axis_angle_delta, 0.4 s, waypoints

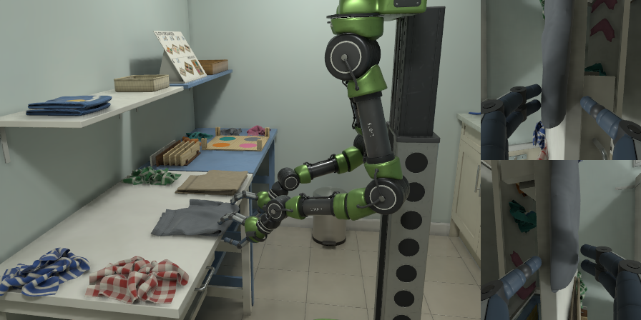R 479 -97 812, 95 25 -21, 20 6 98, 52, tips 0 -35 145, 12 34 146, -12 34 146. L 477 93 812, 95 -25 -21, -20 5 -98, 52, tips 0 35 145, 12 -34 147, -12 -34 146. Base. Camera 145 1390 1451, 20 -94 -28, -98 -20 -3

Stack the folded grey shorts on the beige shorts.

right position: 0.0 0.0 0.0; gripper: 3.9; thumb: 0.0 0.8 0.0; index: 0.0 -0.7 0.0; middle: 0.0 -0.7 0.0
left position: 0.0 0.0 0.1; gripper: 3.9; thumb: 0.0 -0.8 0.0; index: 0.0 0.7 0.0; middle: 0.0 0.7 0.0
base: 0.0 0.0 0.0
